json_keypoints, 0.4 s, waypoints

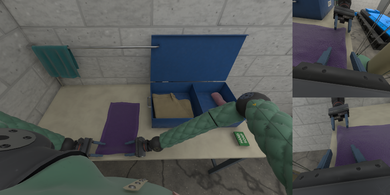R 344 243 38, -33 86 -39, 91 41 11, 60. L 287 390 37, 33 -86 -39, -94 -31 -11, 60. Base. Head 20 49. Camera 134 35 858, 61 22 -76, 34 -94 0
{"right": {"points": [383.9, 139.6, 84.8, 307.5, 226.4, 33.7, 379.8, 258.7, 42.6]}, "left": {"points": [247.1, 493.0, 83.7, 249.3, 377.5, 32.2, 324.5, 402.5, 41.2]}, "base": [0.0, 0.0, 0.000], "head": [0.351, 0.851]}

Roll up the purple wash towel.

{"right": {"points": [381.9, 143.1, 64.0, 304.8, 230.9, 15.8, 378.4, 261.2, 19.0]}, "left": {"points": [247.8, 490.1, 63.1, 251.0, 373.4, 14.5, 325.6, 401.2, 18.0]}, "base": [0.0, 0.1, 0.000]}
